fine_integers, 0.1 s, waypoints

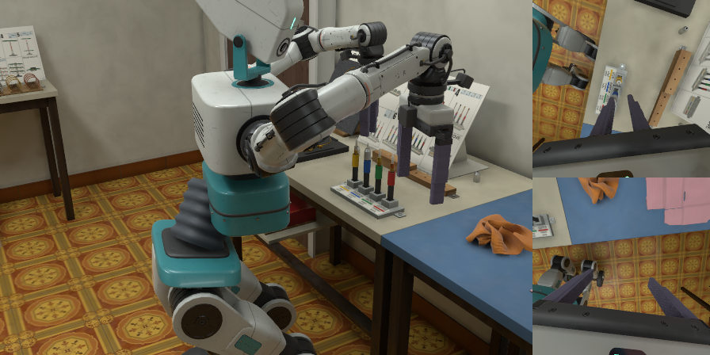R 306 -405 242, 0 0 -100, 0 -100 0, 128. L 409 83 188, 0 0 -100, 78 63 0, 30. Base. Camera -241 -1393 718, 22 90 -39, 97 -24 -2
30576,-40502,24232,-31407,-14,1,12800,40882,8341,18814,13566,28282,10,2996,0,0,0

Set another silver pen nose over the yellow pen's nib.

30680,-40414,24237,-31411,-15,0,12800,43154,15730,19717,9360,29930,-50,3296,-14,3,-1
